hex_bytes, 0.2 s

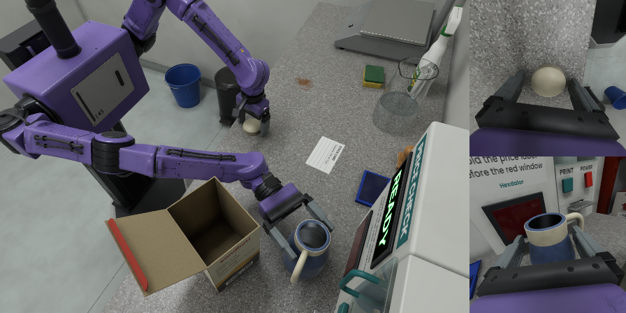R 123 595 217, 56 8 -83, -83 0 -56, 94. L 17 701 648, 0 100 0, -74 0 68, 88. Camera 718, -5 80 60, 100 6 0

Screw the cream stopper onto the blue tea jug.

800801800800800800000800800800800800800108
